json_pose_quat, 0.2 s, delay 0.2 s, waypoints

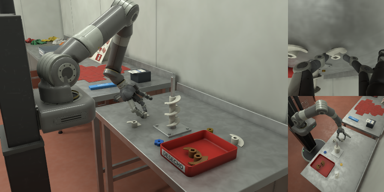R 539 239 37, 45 -36 -81, 70 71 7, 43, tips 0 -35 176, 30 124 157, 0 32 178, -30 125 157. Camera -141 -956 610, 47 82 -33, 86 -50 -1
{"arm": {"position": [0.539, 0.239, 0.037], "rotation": [0.293, 0.373, 0.876, -0.083], "gripper": 0.043, "thumb": [0.000, -0.035, 0.176], "index": [0.030, 0.124, 0.157], "middle": [0.000, 0.032, 0.178], "ring": [-0.030, 0.125, 0.157]}}

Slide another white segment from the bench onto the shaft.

{"arm": {"position": [0.541, 0.238, 0.032], "rotation": [0.294, 0.372, 0.877, -0.082], "gripper": 0.044, "thumb": [0.000, -0.035, 0.175], "index": [0.030, 0.124, 0.158], "middle": [0.000, 0.033, 0.178]}}
